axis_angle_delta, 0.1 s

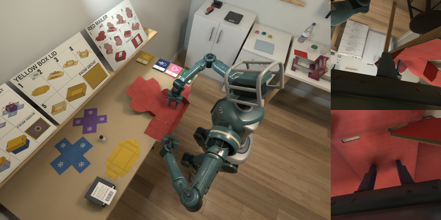R 439 -34 817, 0 25 -97, -100 -1 0, 45. L 315 198 843, 12 -78 -61, 99 15 1, 0. Base. Camera 168 716 1957, 22 -51 -83, -88 -48 6

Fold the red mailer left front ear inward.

right position: 0.0 0.0 -1.0
left position: 0.9 -2.5 -1.6; rotation: -0.47 0.80 -0.37 0.4
base: 0.0 0.0 0.0
